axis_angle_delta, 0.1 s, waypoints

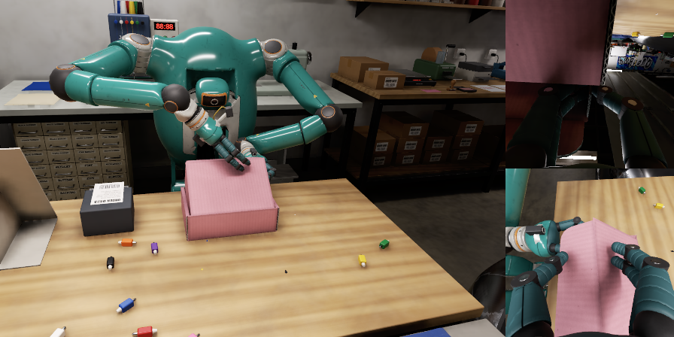R 447 34 163, 1 71 -70, 100 1 3, 64, tips 0 -41 145, 12 39 147, -12 40 146. L 457 103 99, 100 2 1, -2 100 0, 0, tips 0 8 144, 12 -6 146, -12 -7 146. Base. Camera 1342 -166 564, -87 23 -43, 23 97 5

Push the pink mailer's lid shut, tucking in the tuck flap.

right position: 0.0 -0.1 -0.3; rotation: -0.09 -0.92 0.37 0.5; gripper: 6.4; thumb: 0.0 0.0 0.0; index: 0.0 0.0 0.0; middle: 0.0 0.1 0.0
left position: 0.0 0.0 0.0; rotation: -0.69 -0.65 -0.32 0.5; thumb: 0.0 -2.1 -1.3; index: 0.0 1.7 -0.8; middle: 0.0 1.7 -0.9
base: 0.0 0.0 0.0
